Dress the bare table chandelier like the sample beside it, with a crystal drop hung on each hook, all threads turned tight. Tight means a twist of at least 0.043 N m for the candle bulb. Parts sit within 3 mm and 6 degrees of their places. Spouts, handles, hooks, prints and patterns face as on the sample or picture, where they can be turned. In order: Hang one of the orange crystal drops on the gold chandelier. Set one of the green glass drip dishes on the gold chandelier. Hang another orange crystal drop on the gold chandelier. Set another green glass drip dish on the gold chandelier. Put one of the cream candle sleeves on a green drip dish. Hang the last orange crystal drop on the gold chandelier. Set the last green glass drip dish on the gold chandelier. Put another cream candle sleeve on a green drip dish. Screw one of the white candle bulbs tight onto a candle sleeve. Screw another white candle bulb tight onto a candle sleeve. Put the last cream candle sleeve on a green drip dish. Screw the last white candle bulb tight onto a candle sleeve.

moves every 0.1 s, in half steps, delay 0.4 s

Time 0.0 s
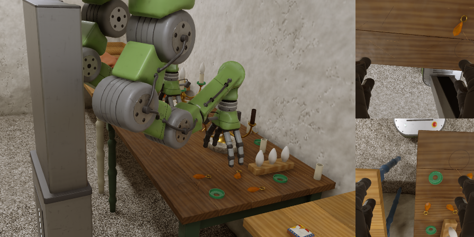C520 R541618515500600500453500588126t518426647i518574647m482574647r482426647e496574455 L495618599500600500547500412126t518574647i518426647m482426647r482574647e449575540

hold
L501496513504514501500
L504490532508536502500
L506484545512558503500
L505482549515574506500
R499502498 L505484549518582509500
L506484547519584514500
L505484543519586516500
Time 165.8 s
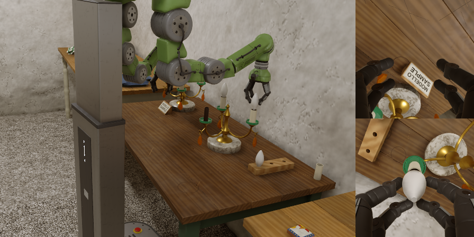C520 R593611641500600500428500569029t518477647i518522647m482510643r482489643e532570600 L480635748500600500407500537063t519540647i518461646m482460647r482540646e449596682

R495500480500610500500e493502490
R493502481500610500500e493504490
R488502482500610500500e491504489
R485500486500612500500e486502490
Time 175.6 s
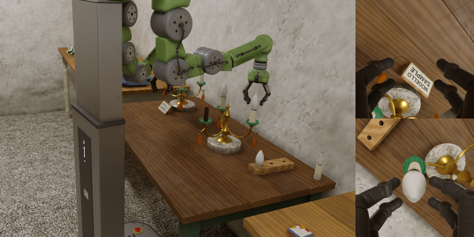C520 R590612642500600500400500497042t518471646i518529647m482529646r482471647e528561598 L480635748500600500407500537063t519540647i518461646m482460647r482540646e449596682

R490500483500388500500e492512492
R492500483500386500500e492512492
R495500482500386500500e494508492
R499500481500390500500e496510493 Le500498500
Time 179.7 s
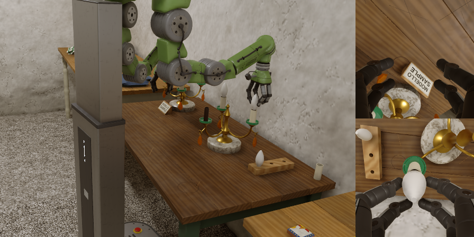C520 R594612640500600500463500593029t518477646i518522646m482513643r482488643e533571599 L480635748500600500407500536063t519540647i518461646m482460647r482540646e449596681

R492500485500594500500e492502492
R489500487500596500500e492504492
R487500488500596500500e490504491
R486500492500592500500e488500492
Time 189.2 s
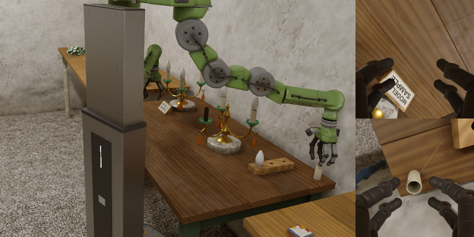C520 R653653584500600500481500598041t519472647i518529647m482529647r482471646e578574580 L468644747500600500402500520063t519540647i518461646m482460647r482540646e449605676

R499520496t500505500i500495500m500495500r500504500
R499540496
R497544495t500505500i500495500m500495500r500504500e508516500
R499534496498500499500t500505500i500495500m500495500r500504500
R499518498t500505500i500495500m500495500r500504500e502516501 Le500500500
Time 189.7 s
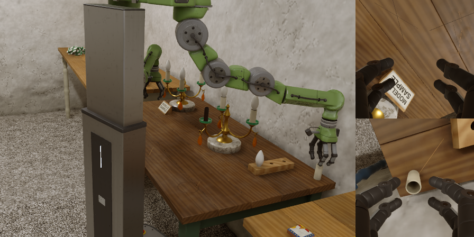C520 R653654584500600500481500598041t519472647i518529647m482529647r482471646e578574580 L468644747500600500402500520063t519540647i518461646m482460647r482540646e449605676

R498504499t500505500i500495500m500495500r500504500e498510501
Rt500505500i500495500m500495500r500504500e498504501
Rt500505500i500495500m500495500r500504500
Rt500505500i500495500m500495500r500504500
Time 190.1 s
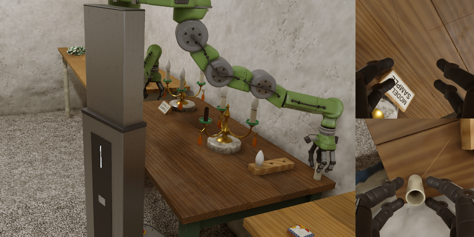C520 R653662584500600500481500598028t519479646i518523647m482523647r482476646e579577580 L468644747500600500402500520063t519540647i518461646m482460647r482540646e449605676

R500500500t500505500i500495500m500495500r500504500
Rt500505500i500495500m500495500r500504500
Rt500505500i500495500m500495500r500504500
Rt500505500i500495500m500495500r500504500
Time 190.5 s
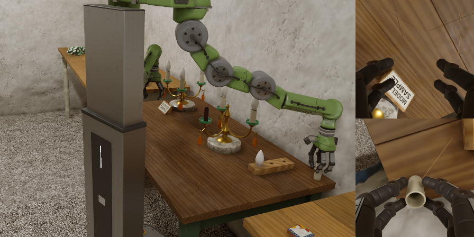C520 R653662584500600499481501598016t519485646i518517647m482517647r482480646e579577580 L467644747500600500402500520063t519540647i518461646m482460647r482540646e449605676

Rt500505500i500495500m500495500r500504500
Rt500505500i500495500m500494500r500504500
Ri500499500m500494500r500504501
Rr500504500
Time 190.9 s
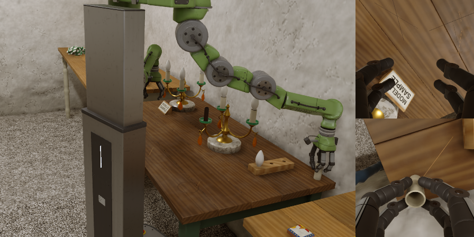C520 R653662584500600499481501598005t519491647i518512647m482511647r482485646e579577580 L468644747500600500402500520063t519540647i518461646m482460647r482540646e449605676

Rr500505500
Rt499504498i500493497m500494497r500504498
Rt499508496i500488495m500489494r500509496
Rt499511495i500483493m500484492r500513494
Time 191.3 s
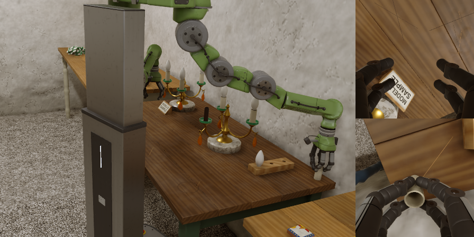C520 R653662584500600499481501598000t519494647i518510647m482507648r482489647e579577580 L468644747500600500402500520063t519540647i518461646m482460647r482540646e449605676

Rr500512494
hold
R498498499
R498490499
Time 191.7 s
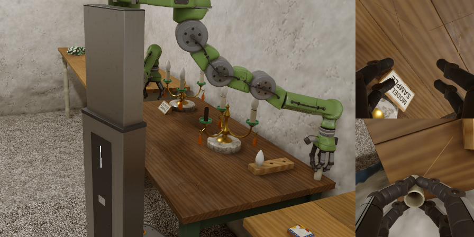C520 R653662584500600499481501598000t519495647i518508647m482505646r482491646e579577580 L468644747500600500402500520063t519540647i518461646m482460647r482540646e449605676

R496480501
R490464506500498500500
R478454513500496500500
R456454525500492500500
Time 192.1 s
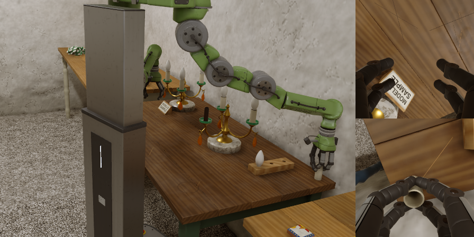C520 R653662584500600499481500598000t520496647i518507647m482501645r482494645e579577580 L468644747500600500402500520063t519540647i518461646m482460647r482540646e449605676

R436460536501490502500
R443472534501492502500
R462482525
R480492511
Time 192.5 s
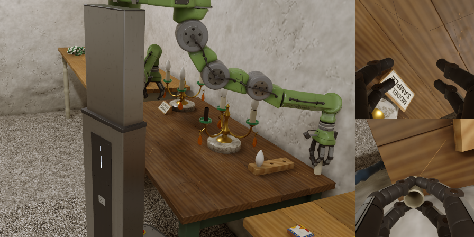C520 R648653587501600499478501598000t520496647i518507647m482501645r482494645e572580581 L468644747500600500402500520063t519540647i518461646m482460647r482540646e449605676

hold
hold
hold
B499500500
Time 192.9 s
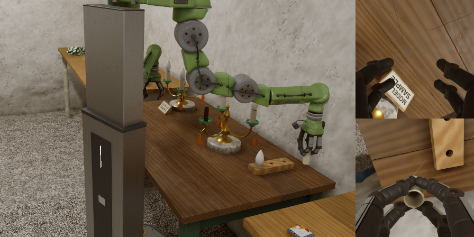C520 R640648592500600500475500597000t520496647i518507647m482501645r482494645e563582583 L467644747500600500402500520063t519540647i518461646m482460647r482540646e449605676

B493500500
B482501500
B469501500
R493496494501500498500 B457501500
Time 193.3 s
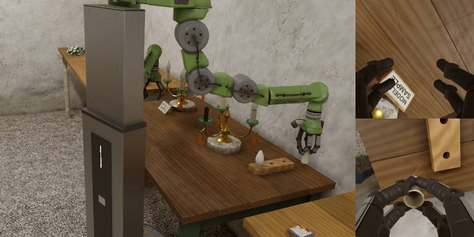C520 R639648592499600500475500597000t520496647i518507647m482501645r482494645e563582583 L468644747500600500402500520063t519540647i518461646m482460647r482540646e449605676

B448502500
B441502500
B438502500
B438502500
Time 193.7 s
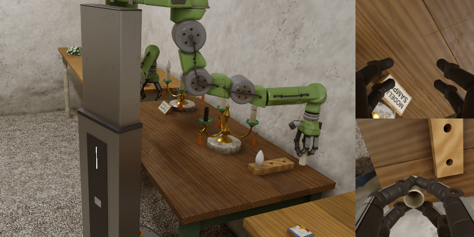C520 R633649586499600500475500597000t520496647i518507647m482501645r482494645e554582574 L461645741500600499402500520063t519540647i518461646m482460647r482540646e440605667

B441502500
B445502500
B453502500
B463501500
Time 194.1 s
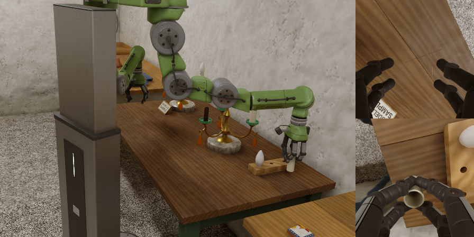C520 R611648566500600500475500597000t520496647i518507647m482501645r482494645e535582556 L439644720500600500402500520063t519540647i518461646m482460647r482540646e420605650

B475500500
B488500500
hold
hold
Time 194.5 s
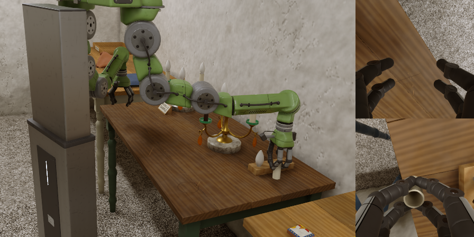C520 R597648552500600500475500597000t520496647i518507647m482501645r482494645e520582542 L425644707500600500402500520063t519540647i518461646m482460647r482540646e405605635

hold
hold
hold
hold
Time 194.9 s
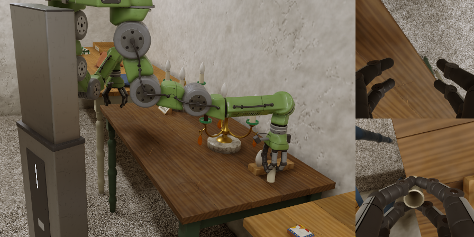C520 R594649550500600500475500597000t520496647i518507647m482501645r482494645e518582540 L422644704500600500402500520063t519540647i518461646m482460647r482540646e403605633

hold
hold
hold
R492494508
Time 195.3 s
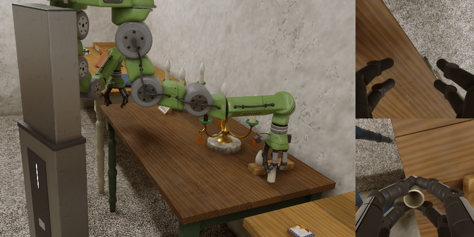C520 R594648549500600500475500597000t520496647i518507647m482501645r482494645e518582540 L422644704500600500402500520063t519540647i518461646m482460647r482540646e403605633

R484488519500498500500
R473478536500494500500
R460468555500490500500
R446458576500486500500
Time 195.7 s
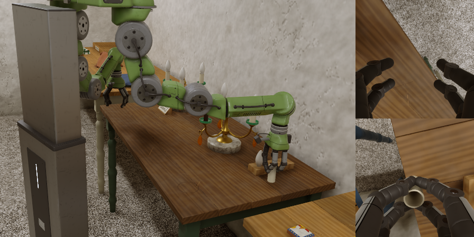C520 R593648550500600500475500597000t520496647i518507647m482501645r482494645e517582540 L422644704500600500402500520063t519540647i518461646m482460647r482540646e403605633

R437448591500482500500
R434444596500478500500
R434446596501476502500
R434446596501474502500
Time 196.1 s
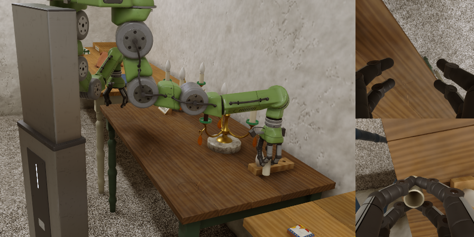C520 R587643560500600500469500595000t520496647i518507647m482501645r482494645e510583544 L422644704500600500402500520063t519540647i518461646m482460647r482540646e403605633

R434446596501474502500e472468532 Le500502500
R433446598499472502500
R431444597499472502500
R432444595502474501500
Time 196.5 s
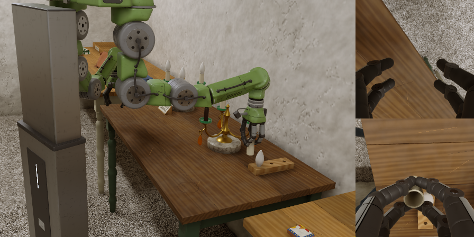C520 R573631580501600500454501589000t520496647i518507647m482501645r482494645e502579551 L422644704500600500402500520063t519540647i518461646m482460647r482540646e403605633

R434446594502474501500
R434448596501476502500
R440450589501480502500
R462470554500488500500
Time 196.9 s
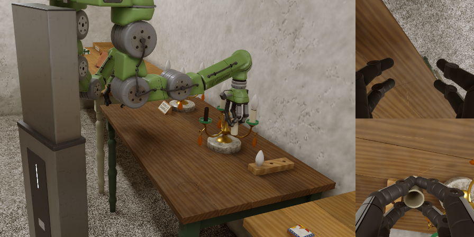C520 R559619602500600499437501578000t520496647i518507647m482501645r482494645e497573558 L422644704500600500402500520063t519540647i518461646m482460647r482540646e403605633

R485490517
hold
hold
R501500496502500501500
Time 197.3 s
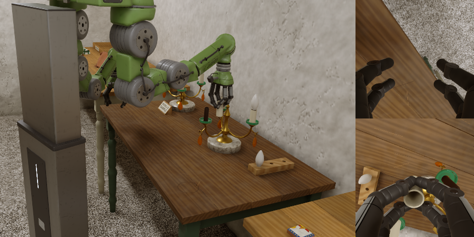C520 R546608621500600500425501566000t520496647i518507647m482501645r482494645e495566567 L422644704500600500402500520063t519540647i518461646m482460647r482540646e403605633

hold
R496496501500498500500
R491490504500496500500
R486476515500492500500
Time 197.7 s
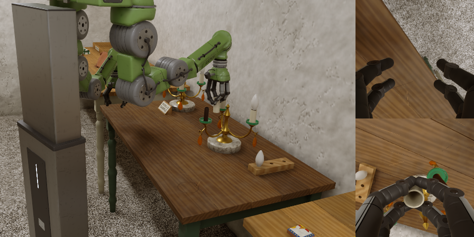C520 R545608622500600500425500566000t520496647i518507647m482501645r482494645e495566567 L422644704500600500402500520063t519540647i518461646m482460647r482540646e403605633

R478462527500484500500
R468466541500474500500
R460488553500468500500
R466510547500472500500
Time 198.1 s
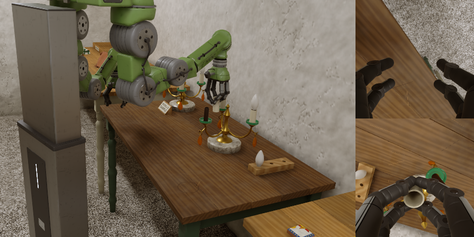C520 R544606623500600500423500564000t520496647i518507647m482500645r482494645e495564568 L422644704500600500402500520063t519540647i518461646m482460647r482540646e403605633

R482524526502482501500
R494524507502490501500
R499512498
hold
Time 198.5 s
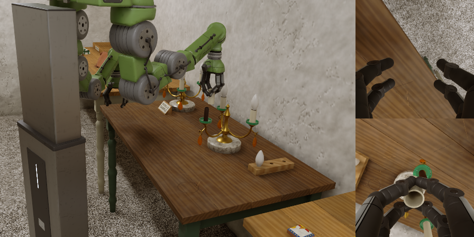C520 R537601633500600499412500548000t520496647i518507647m482500645r482494645e493561574 L422644704500600500402500520063t519540647i518461646m482460647r482540646e403605633

hold
hold
R500508500
R500514500
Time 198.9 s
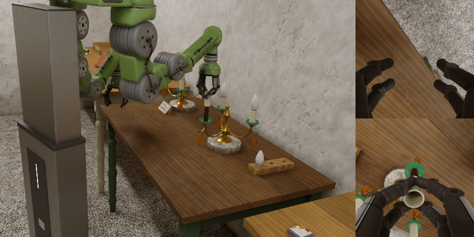C520 R536605635500600500409500542000t520496647i518507647m482500645r482494645e493563574 L422644704500600500402500520063t519540647i518461646m482460647r482540646e403605633

R501516498
R501518498499500502500
R499530498
R498544499498500501500
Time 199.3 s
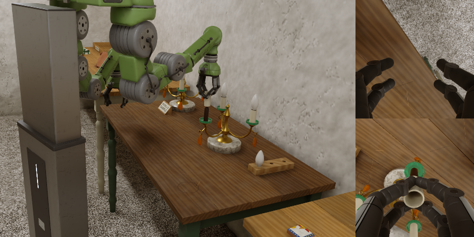C520 R536607635500600500409500542000t520496647i518507647m482500645r482494645e493564574 L422644704500600500402500520063t519540647i518461646m482460647r482540646e403605633

R501558498497500503500
R501562498497500503500
R501550498497500503500
R498530499
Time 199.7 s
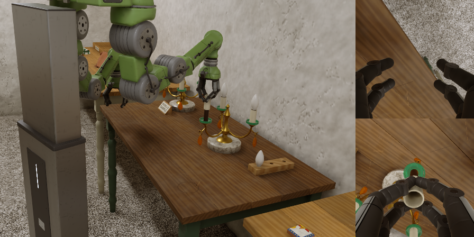C520 R536612635499600499409499542000t520496647i518507647m482500645r482494645e494568575 L422644704500600500402500520063t519540647i518461646m482460647r482540646e403605633

R499512498
hold
hold
hold
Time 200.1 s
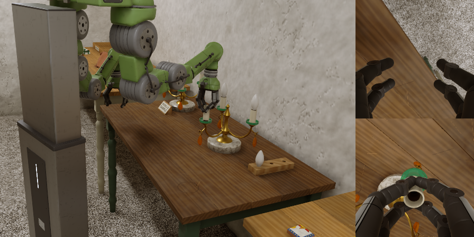C520 R536623636496600496409498542000t520496647i518507647m482500645r482494645e494573575 L422644704500600500402500520063t519540647i518461646m482460647r482540646e403605633

R501500498500502500500t499509495m500491495
Rt499499498i500496497m500501499r500499499
R499500498500502500500t499482500i500514500m500521502r500483502
R499496498t499471500i500527500m500534502r500471502
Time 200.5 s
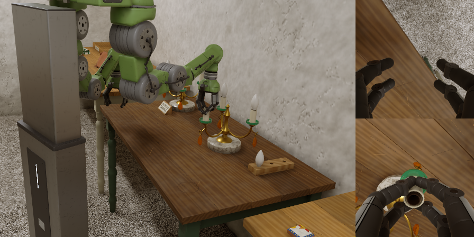C520 R536624635496600497409498542000t520496647i518507647m482500645r482494645e494573575 L422644704500600500402500520063t519540647i518461646m482460647r482540646e403605633

R499470498500498500500t499470501i500530501m500535502r500470502
R506442493500494500500i500520500m500522500r500481501
R537430471502480501500t500494500i500508500m500509500r500492500
R569434445502462501500m500502500r500498500
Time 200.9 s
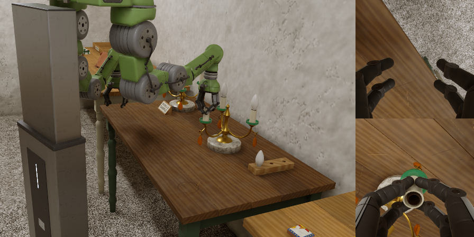C520 R536623635496600496410498543032t519475647i518523647m482522647r482476647e494573575 L422644704500600500402500520063t519540647i518461646m482460647r482540646e403605633

R592452430502448501500t500501500
R602476425502440499500e546480475
R602510423504434499500e547502474
R598540423504430499500e545518473
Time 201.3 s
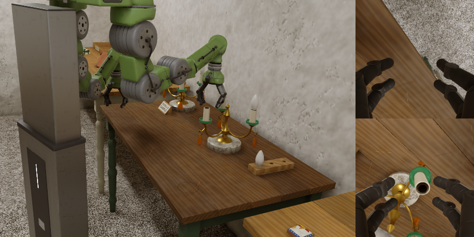C520 R544610630497600497404498529057t519463647i518536647m482536647r482464647e498564573 L422644704500600500402500520063t519540647i518461646m482460647r482540646e403605633

R591562428502430499500e542530474 Le500500500
R586576430503430497500
R581584433503432497500
R576588436503436497500
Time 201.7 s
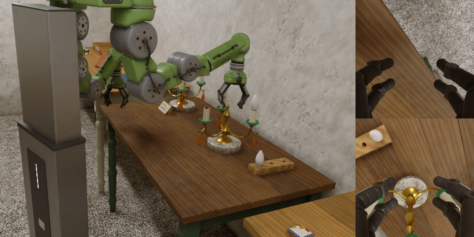C520 R566611614497600499402497481056t519464647i518536647m482536647r482464647e508562567 L422644704500600500402500520063t519540647i518461646m482460647r482540646e403606633

R568590442503446497500
R555590453501458496500
R531574471501474496500
R511554489501488496500
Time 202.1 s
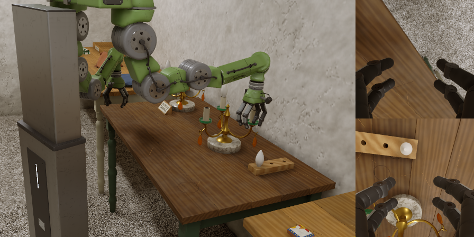C520 R584629599498600499423498436056t519464647i518536647m482536647r482464647e518568562 L422644704500600500402500520063t519540647i518461646m482460647r482540646e403605633

R501528498501496496500e496526499 Le500498500
hold
hold
hold
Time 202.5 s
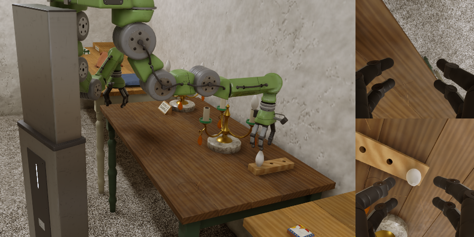C520 R592644592499600500439499421056t519464647i518536647m482536647r482464647e523572560 L422644704500600500402500520063t519540647i518461646m482460647r482540646e403605633

R500516500t500503500i500497500m500497500r500503500e501496502
R499534502t500505500i500495500m500495500r500505500
R499550502t500505500i500495500m500495500r500505500
R500558500t500505500i500495500m500495500r500505500
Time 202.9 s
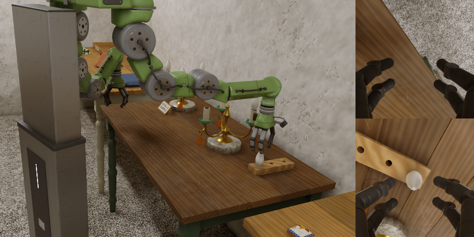C520 R592646592500600500439500421056t519464647i518536647m482536647r482464647e523574560 L422644704500600500402500520063t519540647i518461646m482460647r482540646e403605633

R500546500t500505500i500494500m500495500r500505500
R498530499501500498500t500506500i500494500m500495500r500505500
R498514499t500506500i500494500m500494500r500505500
Rt500506500i500494500m500494500r500505500
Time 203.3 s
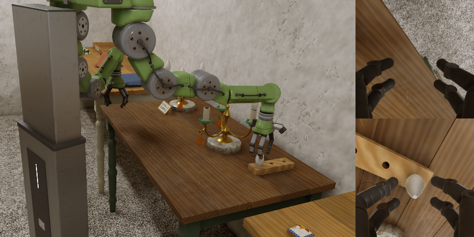C520 R593655593500600500439500421046t519469647i518531647m482532647r482468647e524576561 L422644704500600500402500520063t519540647i518461646m482460647r482540646e403605633

Rt500506500i500494500m500494500r500505500
Rt500506500i500494500m500494500r500505500
Rt500506500i500494500m500494500r500505500
Rt500506500i500494500m500494500r500505500
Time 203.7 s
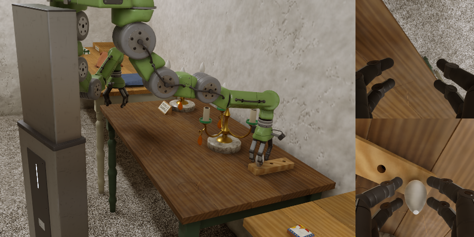C520 R593659593500600500439500421032t519477647i518524647m482525647r482474647e525578561 L422644704500600500402500520063t519540647i518461646m482460647r482540646e403605633

Rt500506500i500494500m500494500r500505500
Rt500505500i500494500m500494500r500506500
Rt500501500i500494500m500497500r500506500
Ri500499499m500500499r500506499
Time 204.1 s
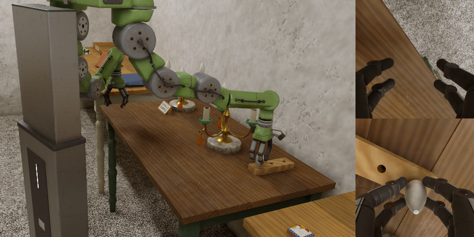C520 R593659593500600500439500421017t519484647i518518647m482518647r482480647e525578561 L422644704500600500402500520063t519540647i518461646m482460647r482540646e403605633

Rt500503499i500497499m500497499r500502500
Rt500507498i500492497m500491497r500506498
R500500500t500510496i500486495m500486495r500510496
Ri500486494m500486495r500512495e498506499
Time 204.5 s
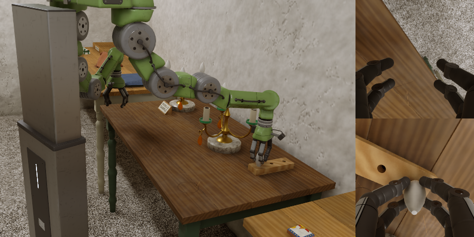C520 R593659593500600500439500421013t519486647i518515647m482516647r482485647e525578561 L422644704500600500402500520063t519540647i518461646m482460647r482540646e403605633

Rt499509496
hold
Ri500488495
hold
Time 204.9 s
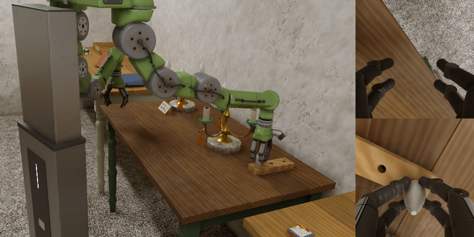C520 R593659593500600500439500421009t519488647i518513647m482514647r482486647e525578561 L422644704500600500402500520063t519540647i518461646m482460647r482540646e403605633

hold
R498490499
R498474501501498498500
R493454504501494498500
R483436510500484500500
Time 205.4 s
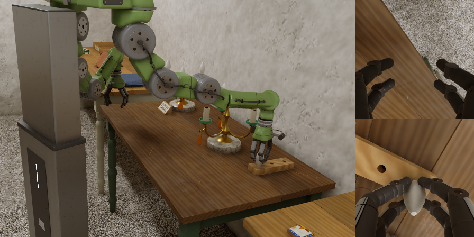C520 R593659593500600500439500421008t519488647i518513647m482514647r482486647e524578561 L422644704500600500402500520063t519540647i518461646m482460647r482540646e403605633

R459422528500466500500
R435420546499448502500t499510496i500486495m500486495r500513495
R420422557499432502500
R414426561498422501500r500513494
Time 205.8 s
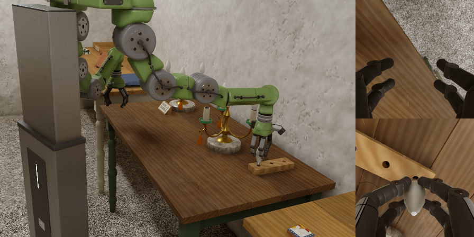C520 R591650594501600500444501417008t519488647i518513647m482514647r482486646e521577561 L422644704500600500402500520063t519540647i518461646m482460647r482540646e403605633

R417430560498416501500m500486494
R417430560499414502500e460472518
R417430560499412502500e462474518
R417430560499412502500e465474521
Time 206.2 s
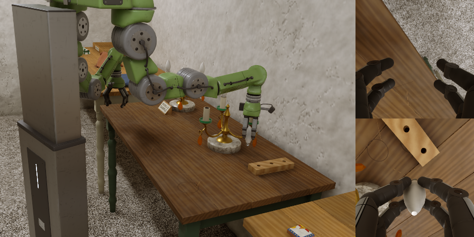C520 R576633606502600500488501401008t519488647i518512647m482513647r482486646e510573563 L422644704500600500402500520063t519540647i518461646m482460647r482540646e403605633

R414430561499414502500e468470524 Le500500500
R414432561498420501500e470468527 Le500504500
R417440558498432501500e474472528
R425450554499446502500e476476527
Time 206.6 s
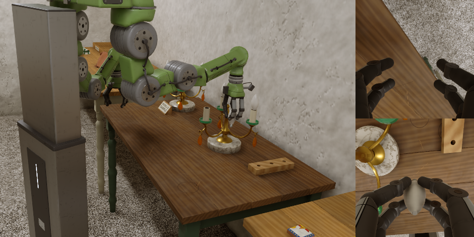C520 R558618619501600501551500414008t519488647i518512647m482513647r482486646e501567567 L422644704500600500402500520063t519540647i518461646m482460647r482540646e403605633

R443474540499464502500
R464496523499480502500t499508497i500488495m500488496r500511496
R483504510t499507497i500490496m500490496r500509497
R496502501502498501500
